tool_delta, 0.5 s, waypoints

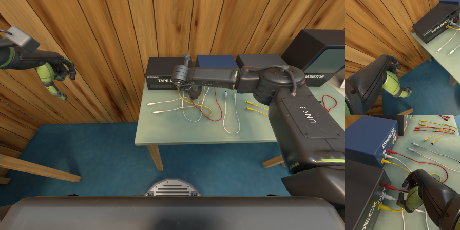R 94 471 504, -22 84 50, 96 27 -3, 8, tips 18 31 107, 18 63 108, 6 45 72, -10 41 63, -21 39 59. L -321 252 293, 0 100 0, 0 0 -100, 39, tips 15 -6 123, 16 -76 108, 6 -44 74, -10 -40 66, -21 -39 60. Base. Head 0 54. Camera 1329, 0 81 59, 100 0 0

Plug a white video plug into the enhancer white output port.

R474551409490498500499t500500500i500500500m500499502r500499502l500500500 L500500500500500500476t501480483i502511500m500500500r500500500l500500500 B500500500 E499500
